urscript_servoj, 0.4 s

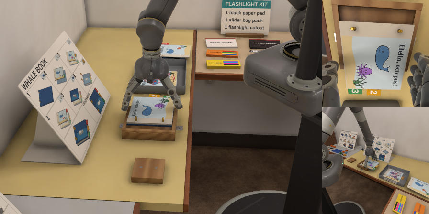R joints -40 35 6 118 -16 31 -4, 392 342 68, 1 1 -100, 66 75 2, 152, tips 0 -93 176, 30 90 178, 0 89 178, -30 89 178. Torso joints 757. Base. Camera -636 1039 804, 69 -50 -52, -59 -81 -1
servoj([-0.7041, 0.6165, 0.1103, 2.0513, -0.2770, 0.5361, -0.0716])
rq_move(0)
set_thumb([0.000, -0.093, 0.176])
set_index([0.030, 0.090, 0.178])
set_middle([0.000, 0.089, 0.178])
set_ring([-0.030, 0.089, 0.178])
set_torso([0.757])
set_base([0.000, 0.000, 0.0000])

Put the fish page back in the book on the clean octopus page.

servoj([-0.4482, 0.5743, 0.1511, 2.0323, -0.2726, 0.6117, -0.3285])
set_thumb([0.000, -0.091, 0.176])
set_base([0.000, 0.000, 0.0001])
